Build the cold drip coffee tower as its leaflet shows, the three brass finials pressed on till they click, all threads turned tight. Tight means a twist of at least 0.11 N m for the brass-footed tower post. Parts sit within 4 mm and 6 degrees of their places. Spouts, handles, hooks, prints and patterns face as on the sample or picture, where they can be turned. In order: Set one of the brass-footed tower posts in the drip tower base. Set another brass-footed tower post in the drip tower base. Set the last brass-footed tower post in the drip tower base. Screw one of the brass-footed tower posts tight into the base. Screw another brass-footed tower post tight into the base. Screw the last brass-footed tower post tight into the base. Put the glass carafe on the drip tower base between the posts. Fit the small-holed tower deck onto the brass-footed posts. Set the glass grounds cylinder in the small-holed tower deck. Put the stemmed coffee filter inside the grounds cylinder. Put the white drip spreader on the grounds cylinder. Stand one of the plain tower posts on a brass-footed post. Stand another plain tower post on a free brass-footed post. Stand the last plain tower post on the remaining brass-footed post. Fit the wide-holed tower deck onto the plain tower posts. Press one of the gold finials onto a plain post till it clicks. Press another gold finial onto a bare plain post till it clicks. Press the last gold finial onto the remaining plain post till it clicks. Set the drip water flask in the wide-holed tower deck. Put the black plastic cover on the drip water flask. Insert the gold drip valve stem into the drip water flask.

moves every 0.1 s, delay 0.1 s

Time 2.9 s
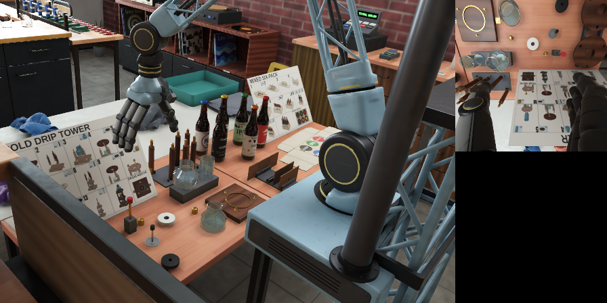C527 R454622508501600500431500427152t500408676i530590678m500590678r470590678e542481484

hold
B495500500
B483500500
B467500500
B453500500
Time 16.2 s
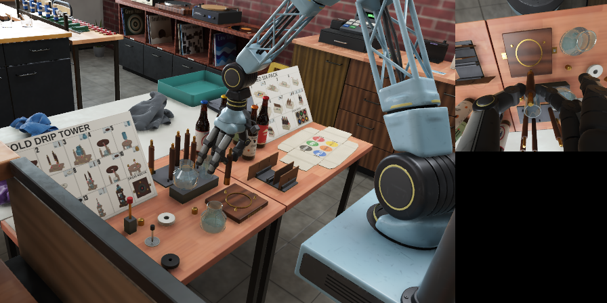C527 R516649531500600500424500435015t500479675i530599675m500517678r470599675e576491486

R500513499
R500512500
R500510500
R499508500
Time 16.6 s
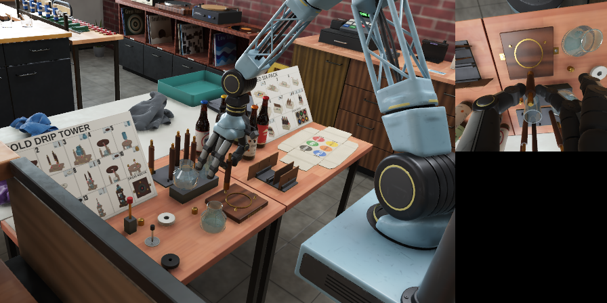C527 R516654531500600500424500435015t500479675i530599675m500517678r470599675e574494488

R499506500
R500505500
hold
hold
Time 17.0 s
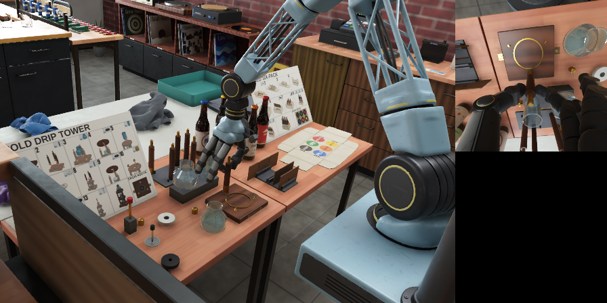C527 R516656531500600500424500435015t500479675i530599675m500517678r470599675e573495489

R500500500
hold
hold
R500502500
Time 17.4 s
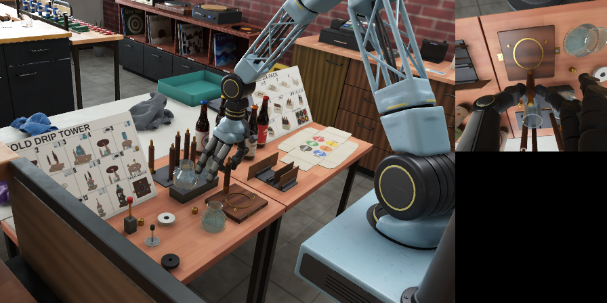C527 R516656531500600500424500435015t500479675i530599675m500517678r470599675e572495489

R500503500
R500503500500505500500
R500502501500510500500t500510497m500485495
R500501501500509500500t500503499m500495498
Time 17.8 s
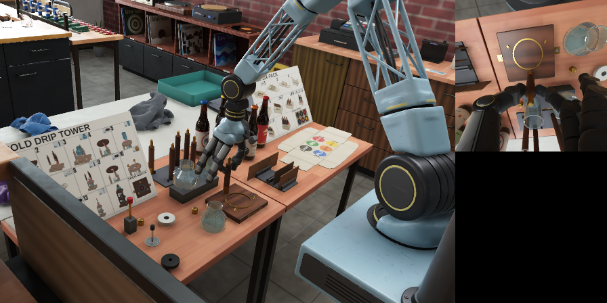C527 R516657531500600500420500441015t500479675i530599675m500517678r470599675e572495489

Rt500499500m500501500
R500500500
Rt500499500
Rt500499500m500500499
Rt500497500m500502500
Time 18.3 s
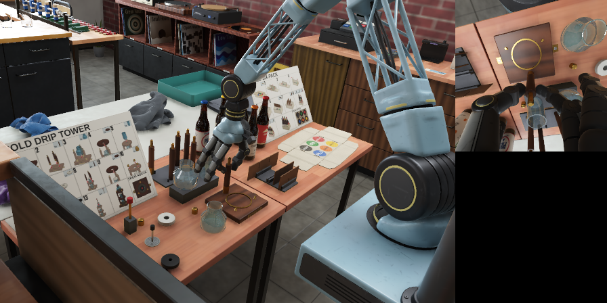C527 R516657531500600500418500443020t500476675i530599675m500519678r470599675e571495489

Rt500493500i500508495m500507500r500508495
Ri500514491m500508500r500514491
Rt500496500i500519487m500505500r500519487
R500499501t500500501i500515489r500515489
R498494502t500501500i500511491r500511491
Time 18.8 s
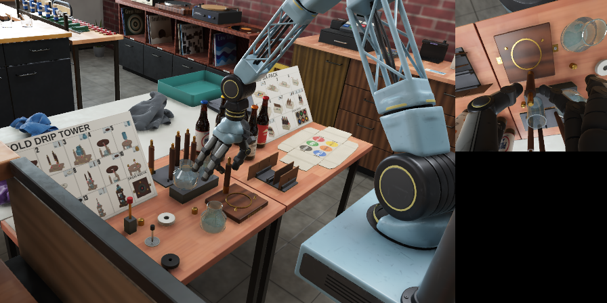C527 R516657531500600500418500443032t500471675i530615665m500526678r470615665e571495489

R496488505500502500500i500507494r500507494
R490486514500504500500
R483487525500505500500
R476487534499505499500
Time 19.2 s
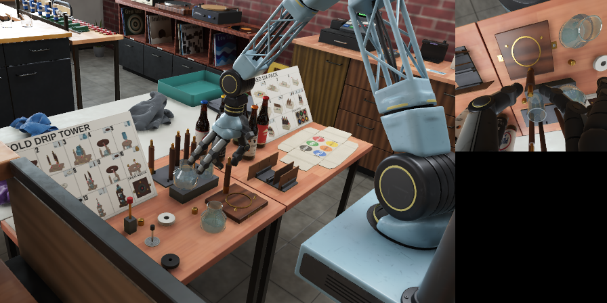C527 R513652535500600500416500446031t500472676i530624658m500526678r470624658e571495489

R472486539500506499500t500498500i500501499m500502500r500501499
R469485541500506500500
R469485542500506500500
R470485543500506500500
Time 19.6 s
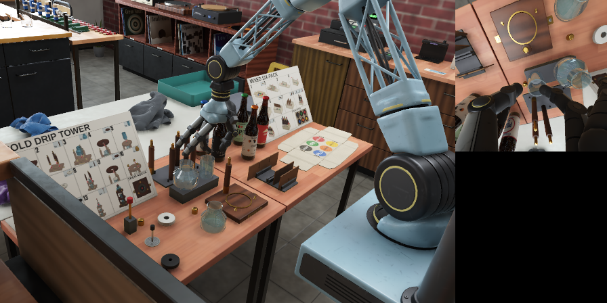C527 R500646550501600499411500454034t500471676i530624657m500527678r470624657e566502495

R470487543501506500500
R472491539501506501500
R476495534501506501500
R482501525500506500500
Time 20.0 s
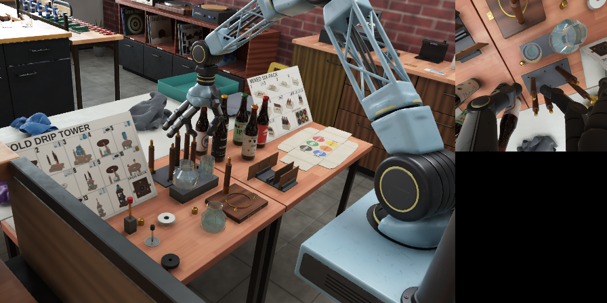C527 R488642567501600499408500462035t500470676i530625657m500528678r470625657e559512502

R488505516500505500500
R494506508501503500500
hold
hold
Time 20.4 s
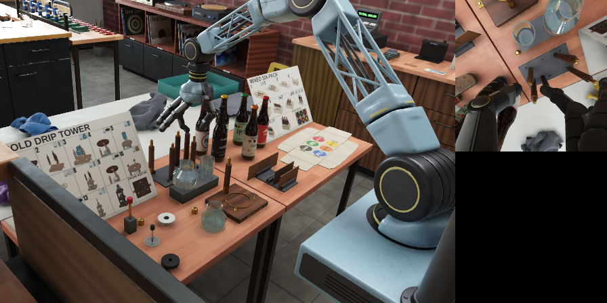C527 R483643573501600499406501467035t500470676i530625657m500528678r470625657e555517504

hold
R500506500
R500513500
R500520500
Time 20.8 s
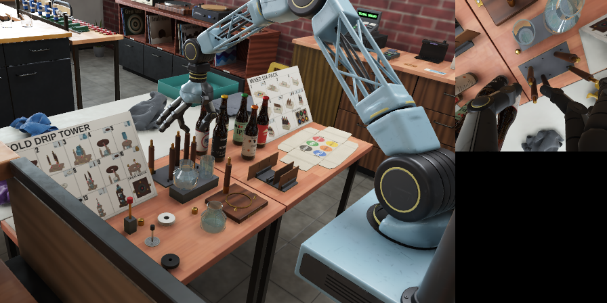C527 R483645573501600499406501467035t500470676i530625657m500528678r470625657e555518504

R500523500
R501525499
R500525499t500501500m500499500
R500521500t500505500m500496500
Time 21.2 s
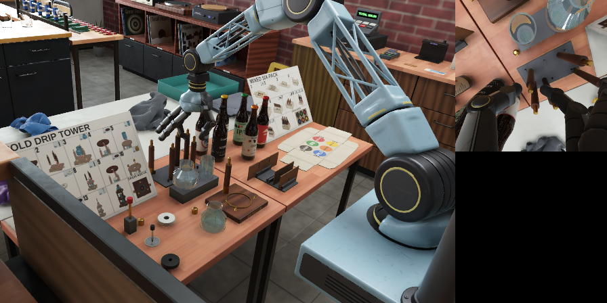C527 R484654573501600499406501467035t500470676i530625657m500528678r470625657e553522507

R500517500
R500509500m500496500
R500503500t500504500m500496500
Rt500504500m500496500
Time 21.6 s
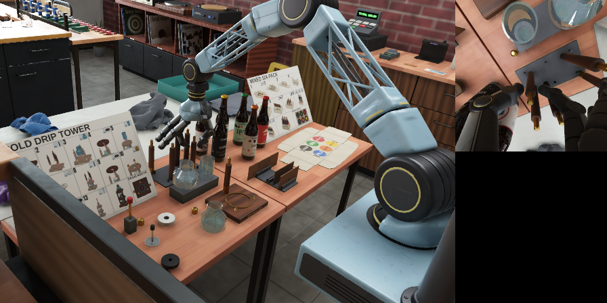C527 R483660573501600499406501467026t500475676i530625657m500524678r470625657e552524508

Rt500504500m500496500
Rt500504500m500496500
Rt500504500m500496500
Rt500499500m500499500
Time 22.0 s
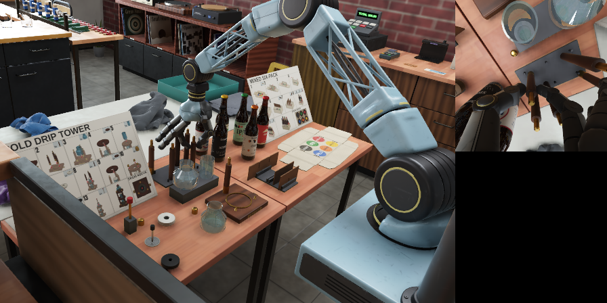C527 R483660573501600499406501467017t500479676i530625657m500519678r470625657e552524508

Rt500504498i500498502m500493497r500498502
Rt500509496i500494505m500485494r500494505
R500499500t500513495i500493506m500481492r500493506
R500496500i500492506r500492506
R500492500i500492506r500492506
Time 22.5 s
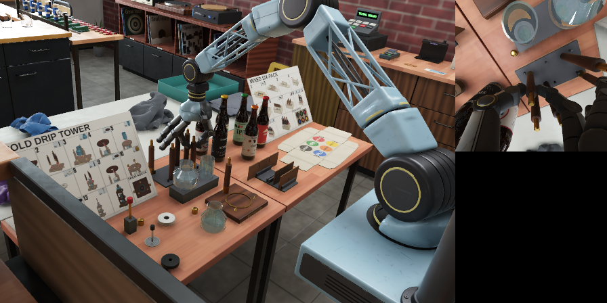C527 R483660573501600499406501467014t500480675i530619662m500517677r470619662e552524508

R500486500t500512496i500492506m500482493r500492506
R500482500i500492505r500492505
R500486500i500492505r500492505
Ri500492505r500492505
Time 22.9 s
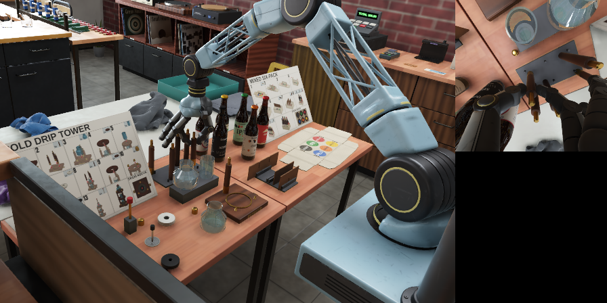C527 R483654573501600500406501467014t500480675i530608669m500518677r470608669e553521506

Ri500492505r500492505
Ri500492504r500492504
R500498500i500493504r500493504
R501490499500500501500i500494503r500494503
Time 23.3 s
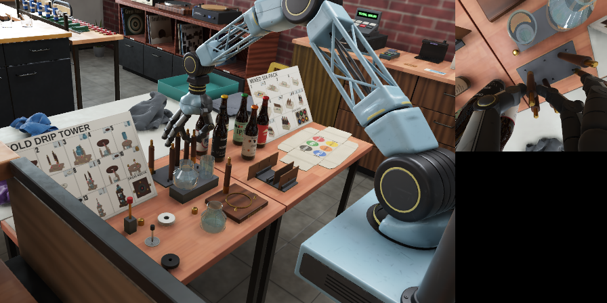C527 R483654573501600499406501467014t500480675i530600674m500518677r470600674e553521506

R502479497
R506466491
R509460483
R515458474e521463476
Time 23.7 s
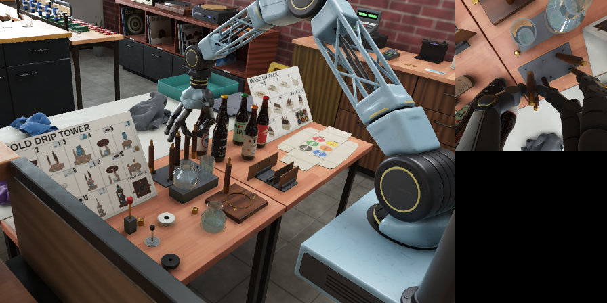C527 R485644570500600500406500467014t500480675i530595676m500518677r470595676e558512501

R520460466
R523464461
R524467458
R525471457499500500500
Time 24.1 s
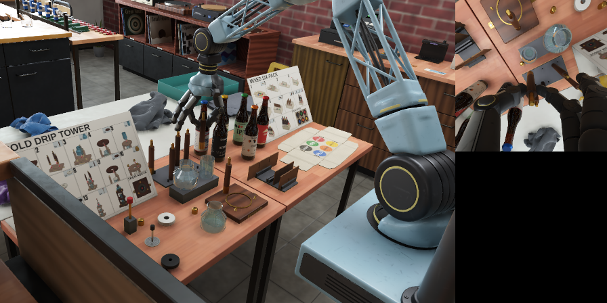C527 R493628557499600500406500467014t500480675i530595676m500518677r470595676e568496488

R526473456
R527476454499500500500
R527478453
R528482452
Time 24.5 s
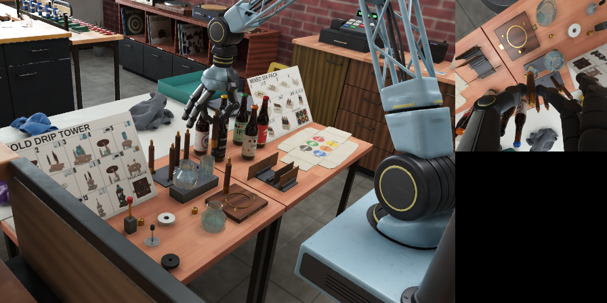C527 R505618539499600500406499467014t500480675i530595676m500518677r470595676e579482472

R528487452499500500500
R526495454
R524502458
R520516465
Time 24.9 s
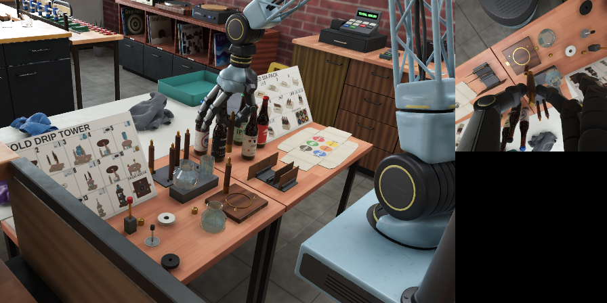C527 R518614518498600500406498467014t500480675i530595676m500518677r470595676e587474456

R517529472
R513542479499500500500
R509550485
R505553490
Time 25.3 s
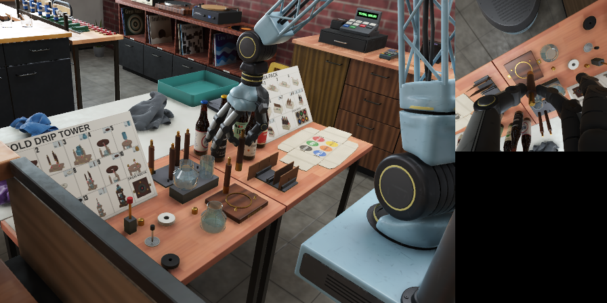C527 R524627509498600500406498467014t500480675i530595676m500518677r470595676e585475458

R503550495
R502540497
R501528499500500501500
R500514500
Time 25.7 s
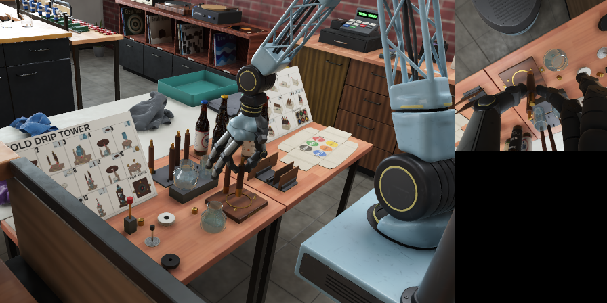C527 R525646507498600499406498467014t500480675i530595676m500518677r470595676e578481469

hold
hold
R500499499
R500500500
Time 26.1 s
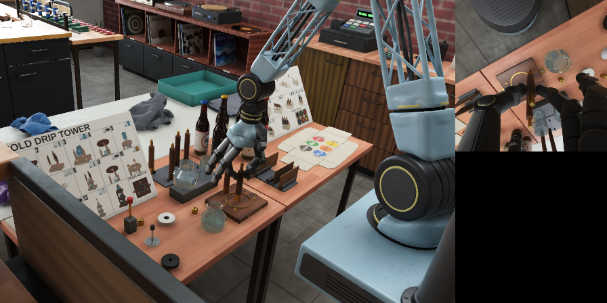C527 R525648507497600499406497467014t500480675i530595676m500518677r470595676e578482470

R500505500
R500510499
R500513499
R500512499
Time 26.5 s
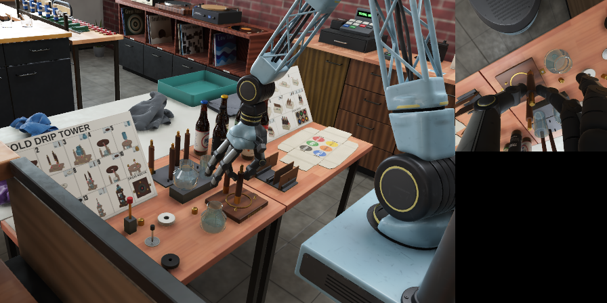C527 R525651507498600499406497467014t500480675i530595676m500518677r470595676e576483472

R500510500
R500508500
R500506500
R500505500
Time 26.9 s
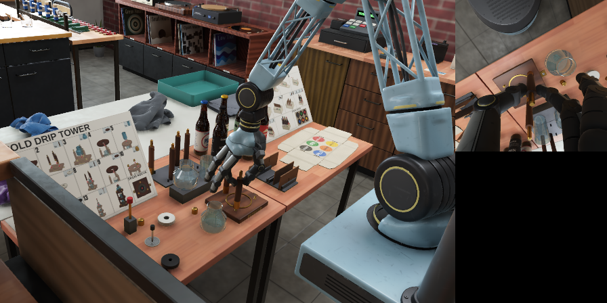C527 R525655507498600499406497467014t500480675i530595676m500518677r470595676e573485474

R500503500
hold
hold
R500502500
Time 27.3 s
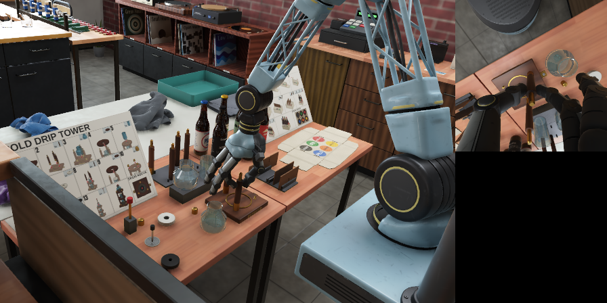C527 R525656507497600499406497467014t500480675i530595676m500518677r470595676e573485475

R500504500500502500500
R500503500500515500500
R500501500500530500500
R500501500500538500500
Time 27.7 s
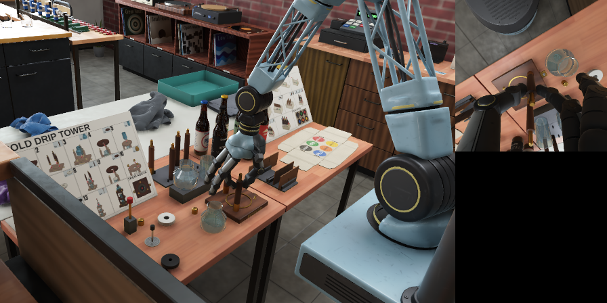C527 R525656506497600500401497487014t500481675i530595676m500518677r470595676e570485473

R500501500500540500500
R500501500500540499500
R500501500500537499500t500508497m500485494
R500500500500524500500t500503499m500495498
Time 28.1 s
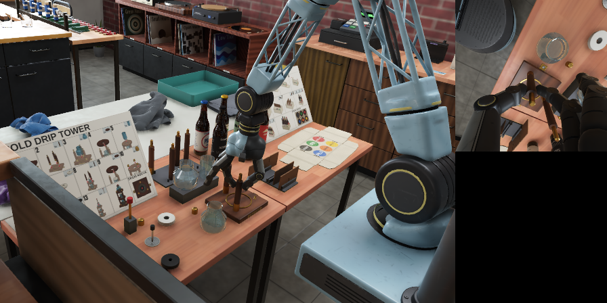C527 R524656506498600501406498535014t500481675i530595676m500518677r470595676e564485468

Rt500499500m500501500
hold
Rt500499500
Rt500499500m500501500
Rt500497500m500502500
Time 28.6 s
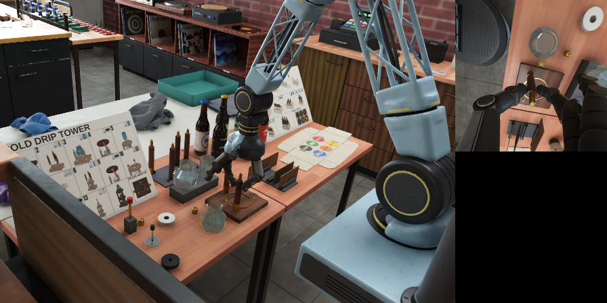C527 R525656506498600501412498548019t500479675i530595676m500521678r470595676e564485467

Rt500493500i500510495m500506500r500510495
Ri500517491r500517491
Ri500522486r500522486
R500498500m500501500
R500490500i500512491r500512491
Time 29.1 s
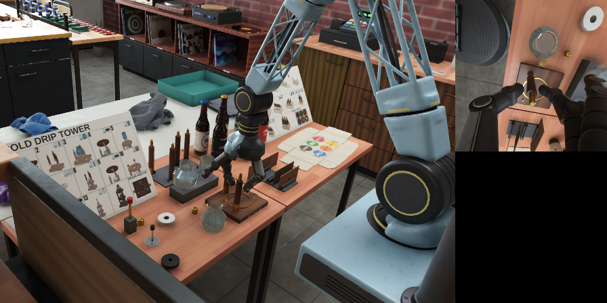C527 R525656506498600501412498548030t500472675i530614666m500526678r470614666e564485467

R500480500i500508493r500508493
R500472500500498500500
R499470501500495500500i500502498r500502498
R496477503500489499500i500503497r500503497
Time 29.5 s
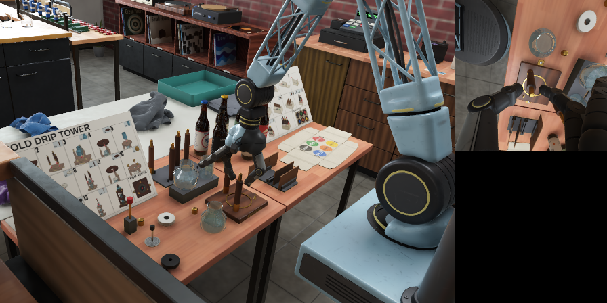C527 R524646507498600501411498545031t500472675i530620661m500526678r470620661e570480461

R493486505500484499500t500498500i500503497m500502500r500503497
R489492508500481499500i500505496r500505496
R486494510500480500500i500503497r500503497
R483495512500480500500m500501500
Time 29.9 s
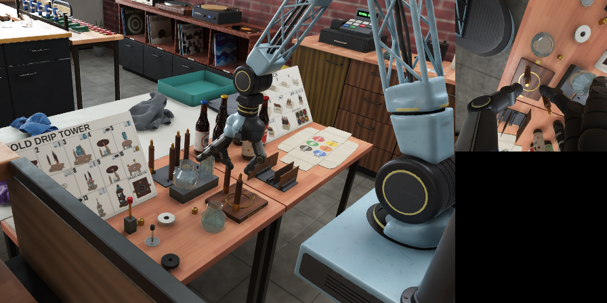C527 R520642509499600501402498521034t500470675i530621661m500527678r470621661e572480461

R480495514499481500500i500505496r500505496
R478496516499481500500i500505496r500505496
R477497516500481500500
R476497516500481500500i500503497r500503497
